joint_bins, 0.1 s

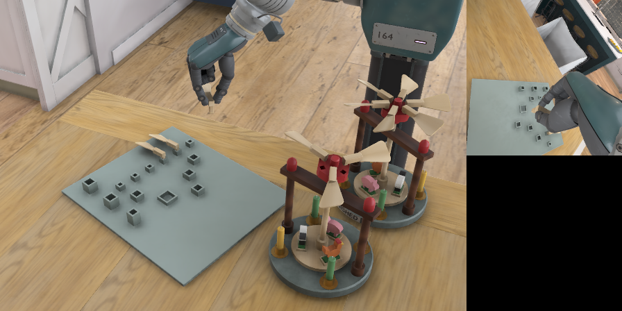R joints 119 58 -106 118 -109 105 -73, 498 -264 283, 1 -3 -100, 59 -81 3, 0, tips 15 35 124, 17 56 126, 6 45 62, -10 43 56, -22 41 51. Torso joints 640. Base. Camera 1322 144 869, -72 -32 -62, -40 92 0

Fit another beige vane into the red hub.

138 108 118 120 144 129 144 0 128 128 128 128 128 128 128 128 128 128 128 128 128 128 128 128 128 128 128
